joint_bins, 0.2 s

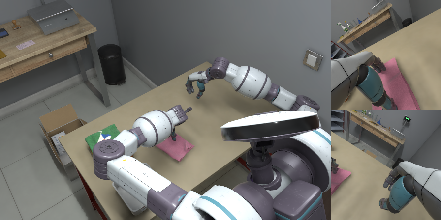R joints 68 55 -30 105 54 -73 29, 779 -355 168, 3 10 -99, 100 6 4, 35, tips 22 30 153, 30 86 154, 6 86 155. L joints 113 15 -106 95 47 -77 102, 757 -112 44, -1 -2 -100, -98 -19 1, 107, tips 22 7 153, 30 -118 154, 6 -123 154. Torso joints 438. Base. Camera -140 536 1307, 57 -42 -70, -63 -77 -5

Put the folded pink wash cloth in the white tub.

128 128 128 128 128 128 128 76 128 128 128 128 128 128 128 128 128 128 128 128 129 128 127 129 190 128 122 128 128 133 128 128 133 128 128 128 128 128
